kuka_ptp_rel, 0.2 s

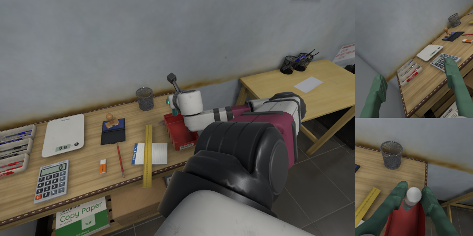R joints -35 66 125 -1 -65 -89, 324 -551 204, 54 -59 -60, -74 -67 0, 23. L joints 30 29 70 108 -66 83, 581 173 208, 44 -89 -7, -85 -40 -35, 100. Torso joints 784. Camera 84 -72 671, 29 -61 -74, -90 -43 0

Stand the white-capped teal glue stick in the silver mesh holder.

R: PTP_REL {A1 6.57, A2 -1.63, A3 -4.20, A4 3.59, A5 0.41, A6 -5.37}
R: GRIP(14.4)
L: PTP_REL {A1 0.21, A2 -0.11, A3 -0.37, A4 -0.09, A5 -0.07, A6 -0.11}
